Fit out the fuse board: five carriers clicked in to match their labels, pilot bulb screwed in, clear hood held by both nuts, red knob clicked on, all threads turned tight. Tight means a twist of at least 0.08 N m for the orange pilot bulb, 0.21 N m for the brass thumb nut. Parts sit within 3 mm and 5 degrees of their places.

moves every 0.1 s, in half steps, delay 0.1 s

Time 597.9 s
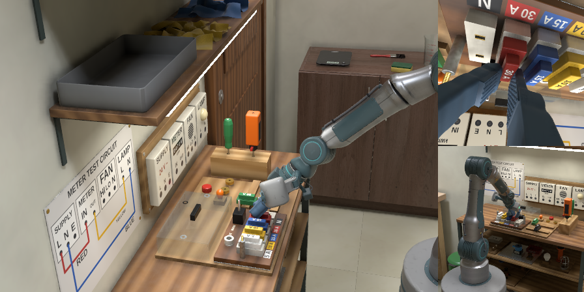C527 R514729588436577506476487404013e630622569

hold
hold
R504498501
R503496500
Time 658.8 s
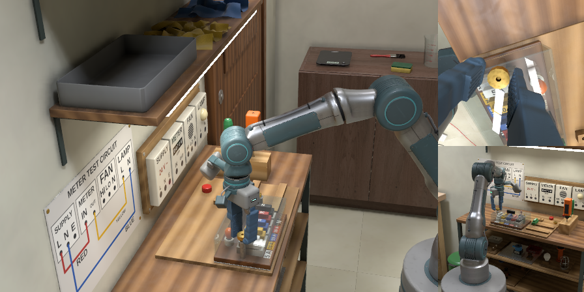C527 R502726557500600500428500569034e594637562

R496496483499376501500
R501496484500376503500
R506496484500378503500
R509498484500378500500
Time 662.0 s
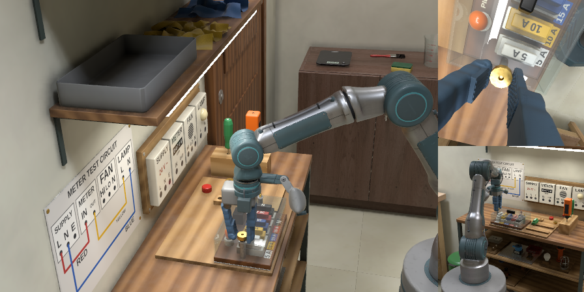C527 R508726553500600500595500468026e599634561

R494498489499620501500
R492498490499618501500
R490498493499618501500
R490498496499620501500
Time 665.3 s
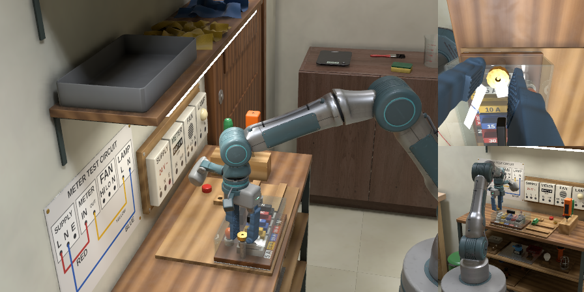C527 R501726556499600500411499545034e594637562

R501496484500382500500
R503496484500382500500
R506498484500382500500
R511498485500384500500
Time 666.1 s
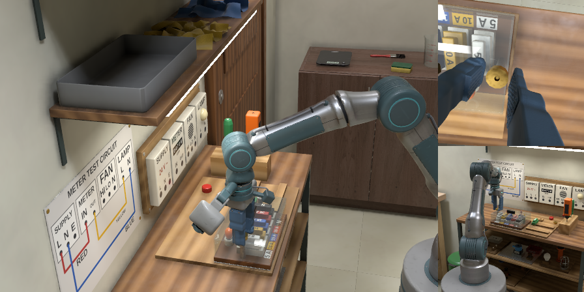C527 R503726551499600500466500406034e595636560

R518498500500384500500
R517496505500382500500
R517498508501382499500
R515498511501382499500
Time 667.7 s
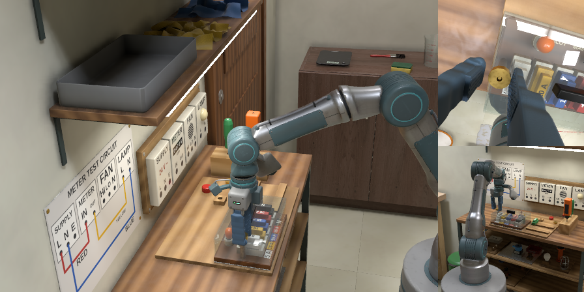C527 R506726558500600499526501596034e598635563

hold
hold
hold
R501496499500502500486
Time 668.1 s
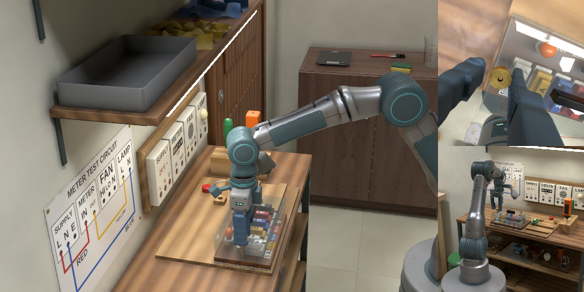C527 R506726558499600500520500598034e597635562

hold
hold
hold
hold
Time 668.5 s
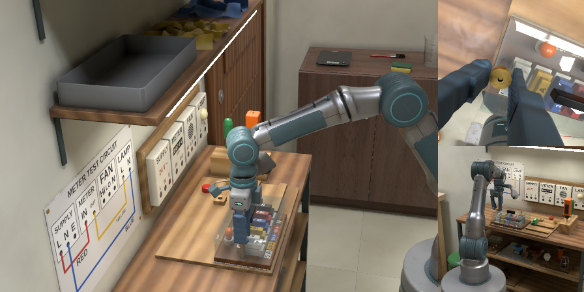C527 R505726558500600500521500598026e597635562

R503498500
R504498498497524500493
R510498495497570500504
R512498492499606501500
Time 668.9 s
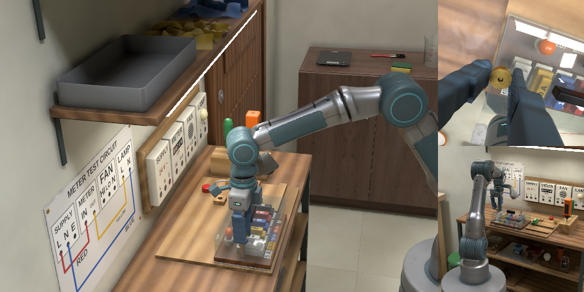C527 R506726558500600500532500595026e597635562

R512498489499618501500
R509498487497618500500
R508498485496618502500
R503498484496618502500
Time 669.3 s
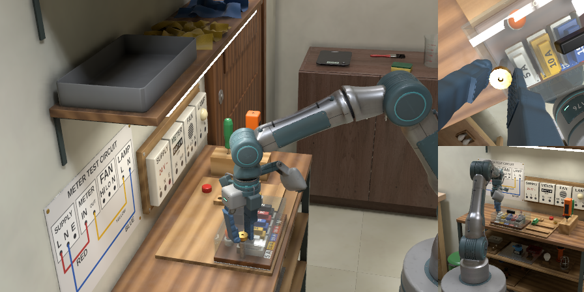C527 R508726556500600501587500549026e599634562

R502498483496618502500
R499498483496618502500
R495498485497618503500
R494498486497618503500
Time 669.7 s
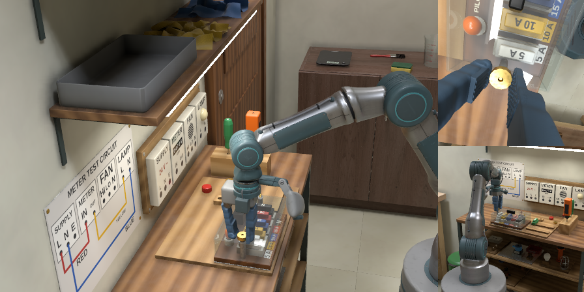C527 R508726553500600501590500457026e599634561

R492498488497618503500
R490498491499618501500
R488498492499620501500
R487498496499620501500
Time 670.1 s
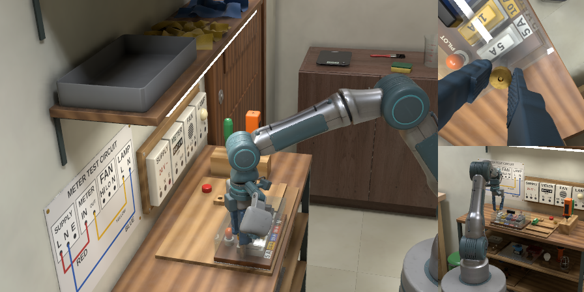C527 R506726552500600500527500404026e597635560

R487498499497618503500
R487498502500618503500
R489498503500618503500
R490498508500620503500
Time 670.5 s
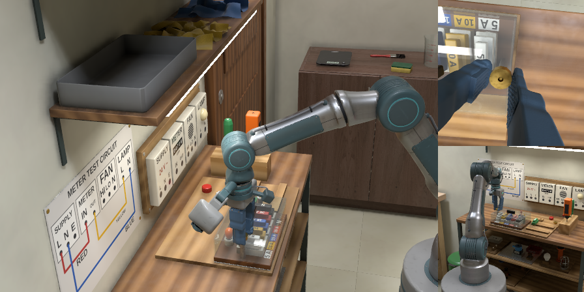C527 R503726552500600500445500416026e595637560

R492498509500620503500
R496498510499618501500
R498498511499618501500
R501498511500620503500
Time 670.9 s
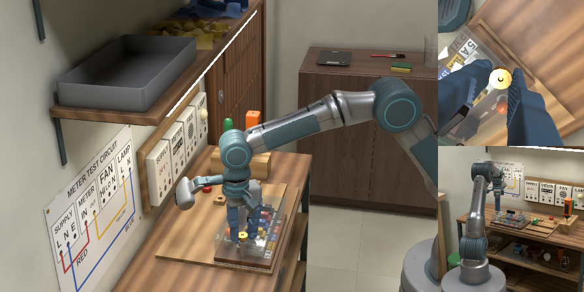C527 R502726554500600500403500476026e594637561

R503498511501620501500
R505498510500602500500
R506498505500574500500
R504498504500544500500
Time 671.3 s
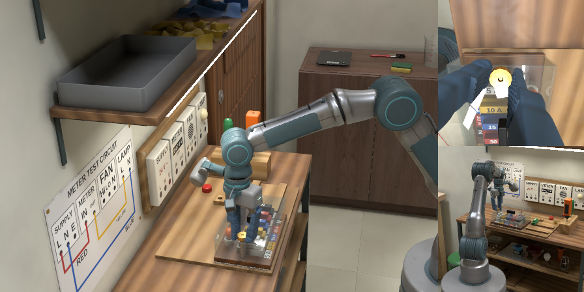C527 R502726556499600499415500553026e594637562

R503498500500522500500
R503498500
hold
hold
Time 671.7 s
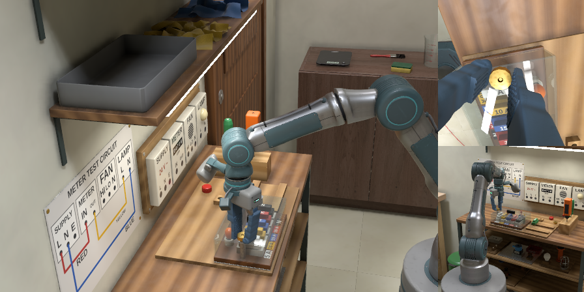C527 R502726557499600500427499569026e595636562

R503498500500502500510
R503498500500502500509
hold
hold
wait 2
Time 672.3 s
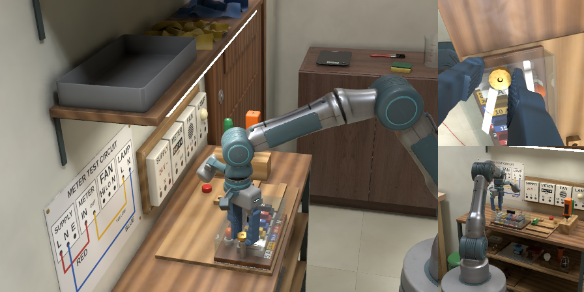C527 R502726557499600500428499569035e595636562

R503486500500498500500
R501466501
R501452511500492500500
R500456527500484500500
R499474552500464500500
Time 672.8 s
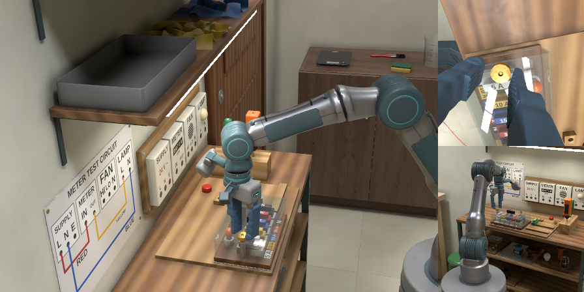C527 R502721558499600500426500568035e596636562

R497492584500442500500
R496504606501426499500
R496508615501422499500
R495510614501420501500
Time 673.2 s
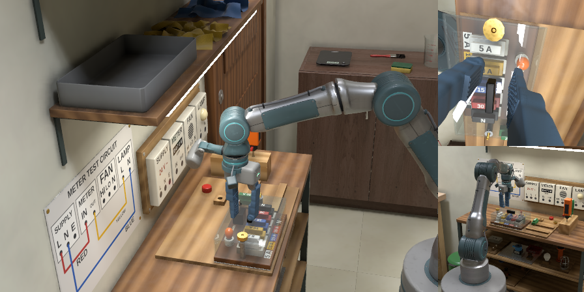C527 R501718570499600499410500543035e595636568

R496510612501420501500
R496510612501420501500
R496512612500420500500
R496514612501422501500
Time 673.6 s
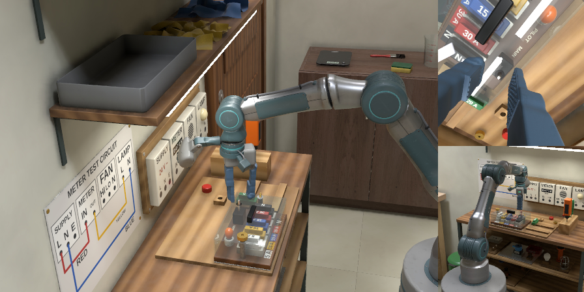C527 R500721596500600500402500480035e592639577

R497518611503422500500
R499524606503422500500
R496534604501424499500
R497540602500426500500
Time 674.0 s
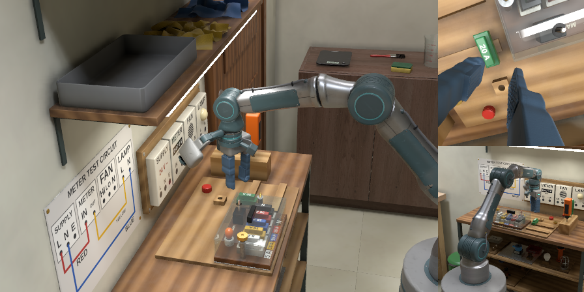C527 R499724617500600500423500436035e587645588

R497544602501428501500
R498540595501432501500
R497534581503440500500
R499524561501454499500
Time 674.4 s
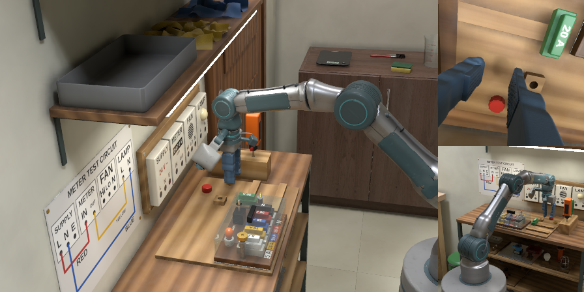C527 R498734641500600499472499404035e582654599

R499516540501470501500
R501508523501484501500
R502502510501492501500
R502498504
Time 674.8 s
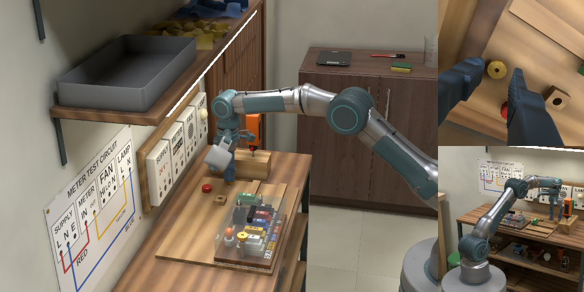C527 R497739650500600500496500400035e580660605

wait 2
R503498497
hold
R503504497
R503514497501498499500
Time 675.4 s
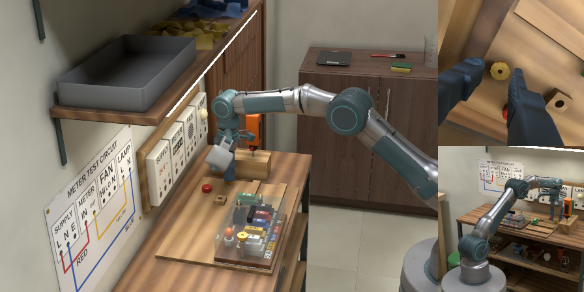C527 R497739651500600500497500400035e580661605

R503522497
R501526499
R504520501
R503512503
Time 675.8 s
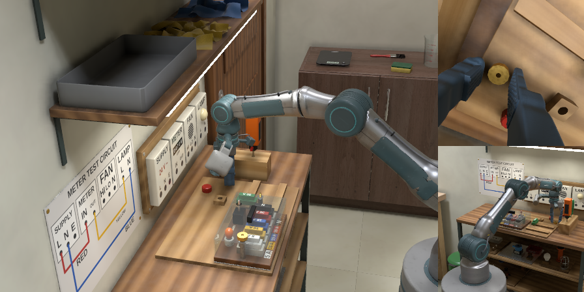C527 R497743651500600500498500400035e579662605

R503502503
hold
hold
R501498499500500500484
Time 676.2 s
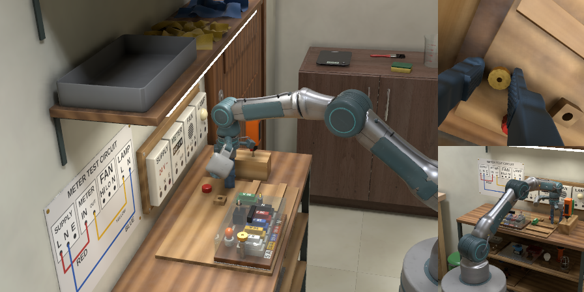C527 R497745652500600500498500400035e579662606

hold
hold
hold
R504490496500498500500
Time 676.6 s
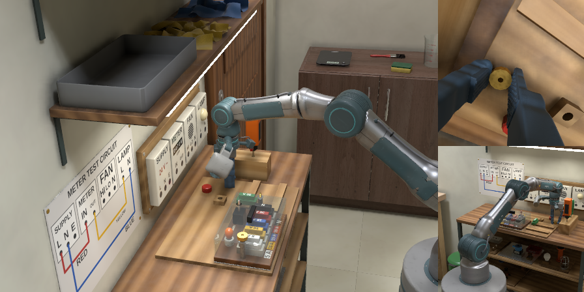C527 R497745652500600500498500400026e579662606

R505474494500492500500
R510458482500472500500
R519452464500442500500
R530456446500418500500
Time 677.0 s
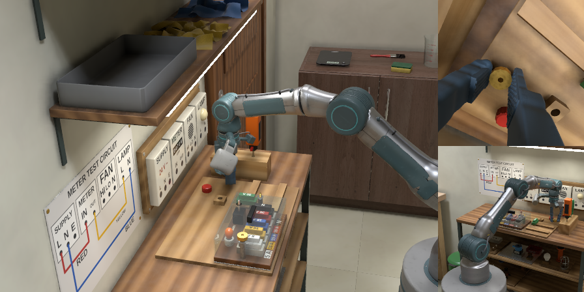C527 R498741651500600500507500400026e580660605

R535460440500404500500
R538464437499398499500
R536466436500394497500
R536464436500394497500
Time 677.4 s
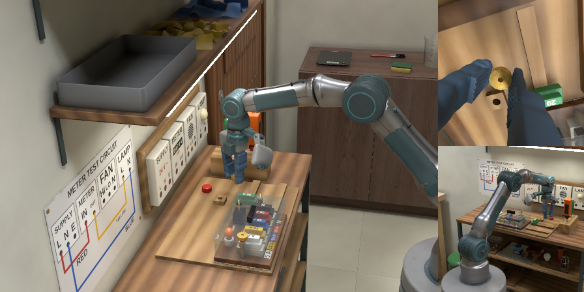C527 R505733637499600500573501432026e588648597

R535464434500394497500
R535464437499396499500
R535466437499396499500
R536466436499394499500
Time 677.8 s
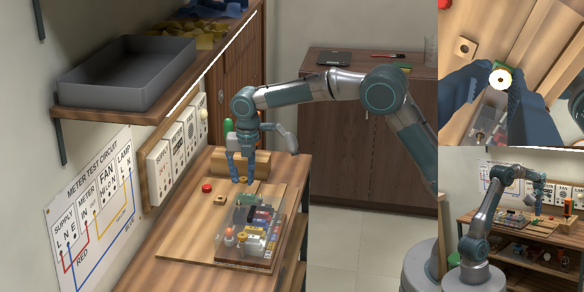C527 R512726625500600500600500500026e596639589

R536466436500394497500
R534470439501402499500
R528478448500414500500
R522490461500434500500
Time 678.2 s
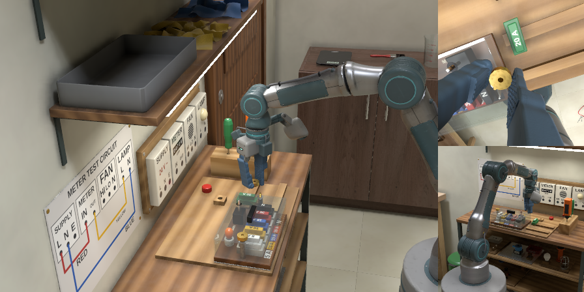C527 R518720612500600501574499567026e604633582

R516502477499460499500
R509508487499482499500
R503508494500492500500
hold
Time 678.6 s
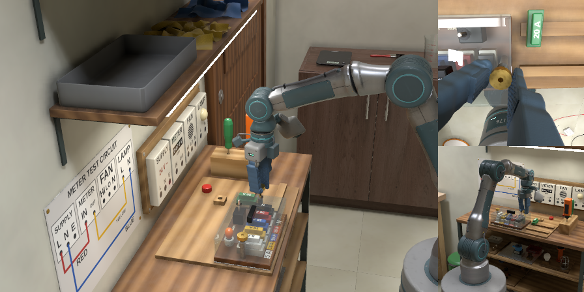C527 R521721608501600500555500584026e608631579

R503500497
hold
hold
hold
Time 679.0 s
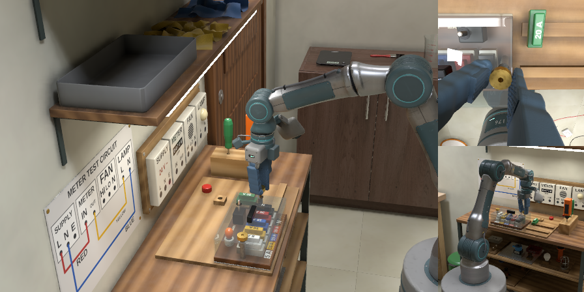C527 R521722608500600500554499584026e608630579

R503502500499500501500
R503506500
R501508499
R501506496
R503504497
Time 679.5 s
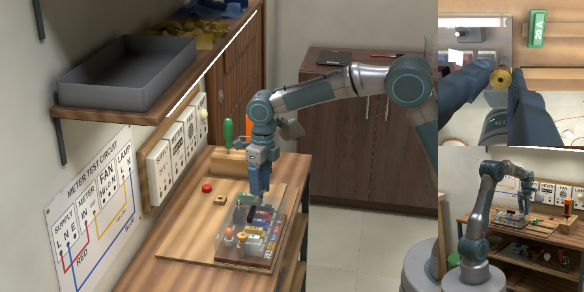C527 R521723608500600500554500584026e607631579

R503506497
hold
hold
hold
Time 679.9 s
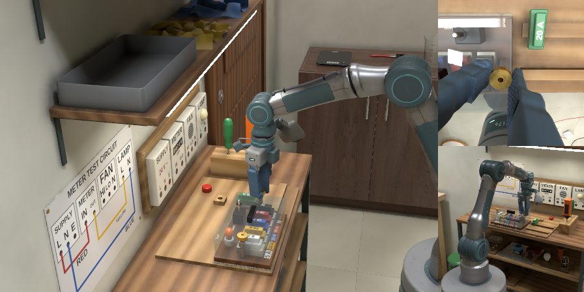C527 R521725608500600500554500584026e607631579

R503502497
R503506497
R503508497
R504504496500508500500
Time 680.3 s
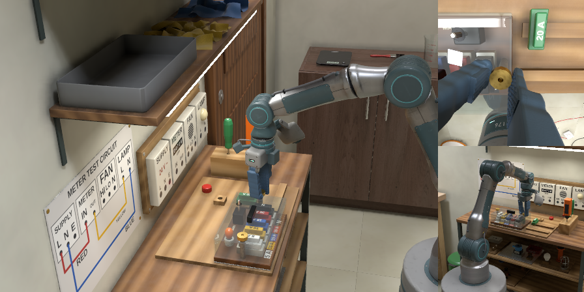C527 R521725608500600500554500584026e607631579

R507504493500548500500
R511504488500590500500
R509504484500614500500
R508504483497620500500
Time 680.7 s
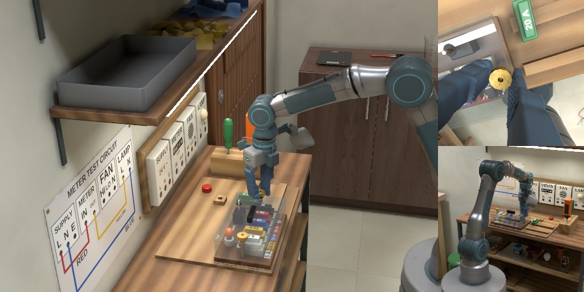C527 R522726607500600501584500555026e608630579

R506504481497620500500
R503504481497620500500
R499504480497620500500
R498504482497620500500
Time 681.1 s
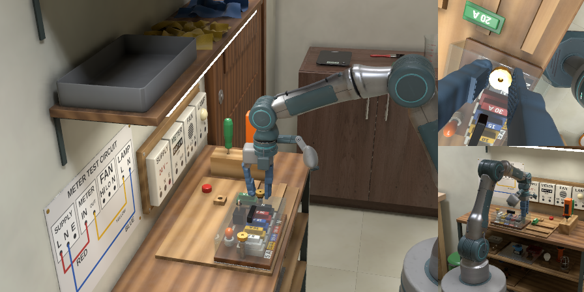C527 R522726604500600501596500472026e608630578

R493504483499620501500
R492504485499620501500
R489504488499620501500
R490504491499620501500
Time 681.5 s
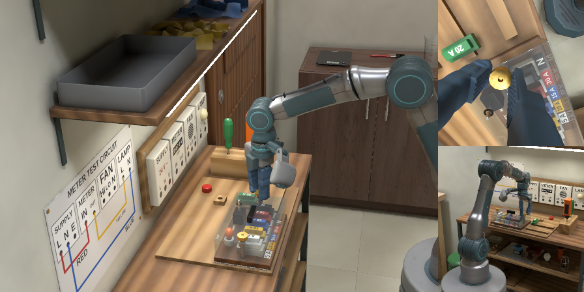C527 R520726602501600501542500409026e607630577

R488504492499620501500
R488504495499620501500
R490504499500620503500
R490504502500620503500
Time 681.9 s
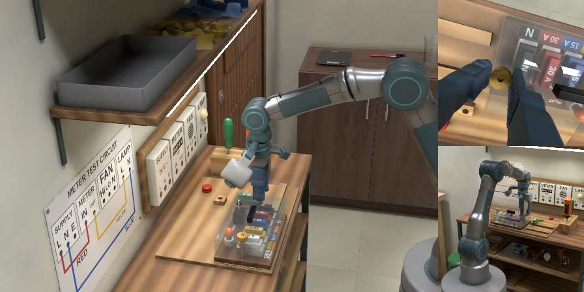C527 R518726602501600500459500409026e605632578

R492504503500620503500
R495504506500622500500
R496504507500622500500
R500504508501622501500
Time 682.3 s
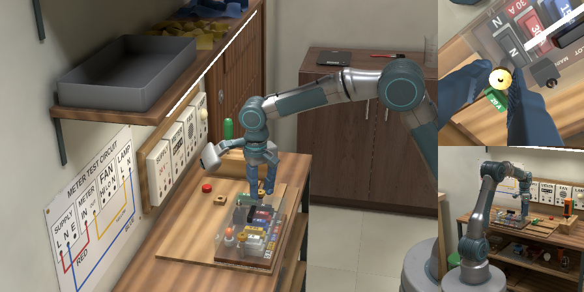C527 R516726604501600499404501471026e603633579

R503504508501620501500
R505504507501612501500
R504504504500574500500
hold
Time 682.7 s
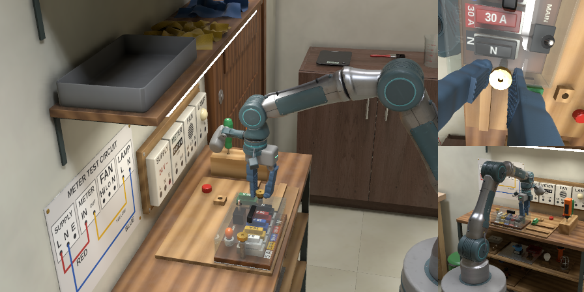C527 R516726607500600499413500549026e603633580

R501504496500506500500
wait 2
R501504496500500500510
R501504496500500500508
hold
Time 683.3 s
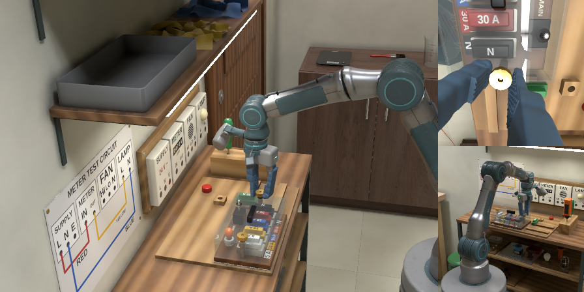C527 R516726607500600499416500553026e603633580

hold
R503498497500498500500
R500494497500484500500
R497490494500462500500
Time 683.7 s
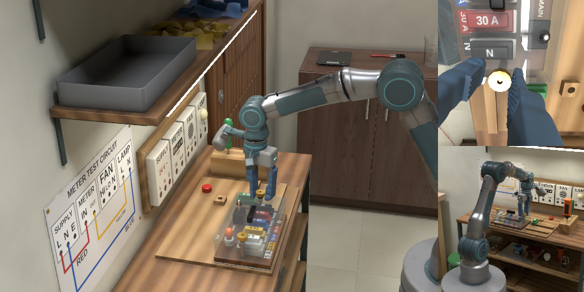C527 R516726607500600500415500553034e603633580

R495490490500428500500
R498494485500400500500
R500496482500384500500
R505496483499382501500
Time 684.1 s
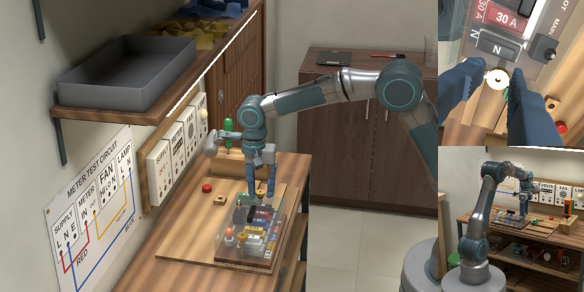C527 R515725605501600500400501509034e602633579

R509496484499382501500
R513498485499382501500
R515498486500382500500
R515496489500382500500
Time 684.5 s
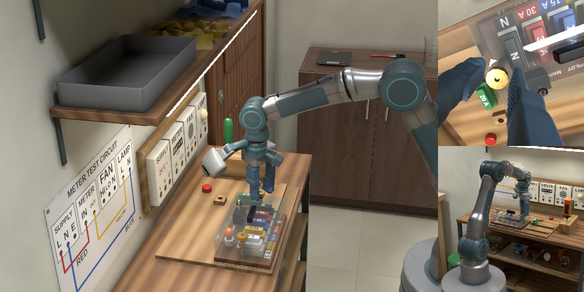C527 R516725602500600500420500440034e604632578

R517498493500382500500
R518498498500382500500
R518498500500382500500
R519496503499382499500
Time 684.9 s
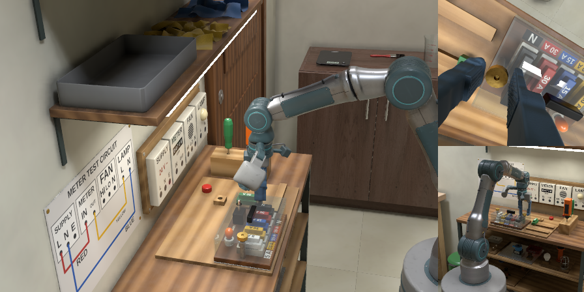C527 R519725601499600500503500400034e607631577

R516496506500384497500
R515498511501384499500
R513498512500382500500
R511498512500388500500
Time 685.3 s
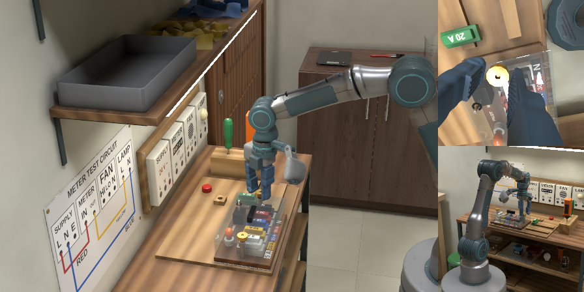C527 R522725602500600500569500428034e609630577

R503498511500416500500
R499498507501448499500
R499498501501476499500
R501498499
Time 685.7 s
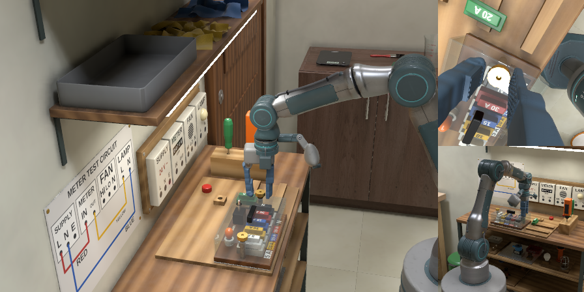C527 R523725605500600499600500492034e609630578

hold
hold
R501498499501500501486
hold
hold
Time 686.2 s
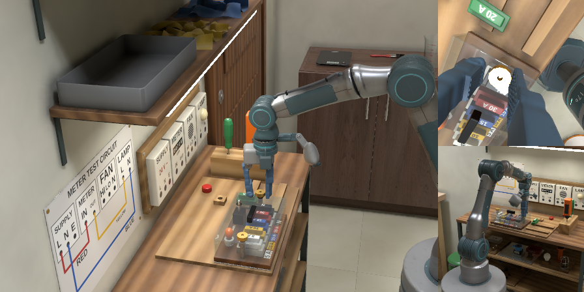C527 R523725605500600500600500496034e608630578

hold
R504496498
hold
R504496498499508501493
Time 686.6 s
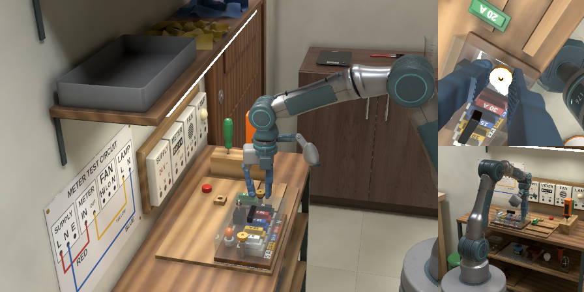C527 R522726605500600500600500496026e608630578

R501496493499548501504
R499496489500592500500
R496496486500616500500
R495496488500620500500
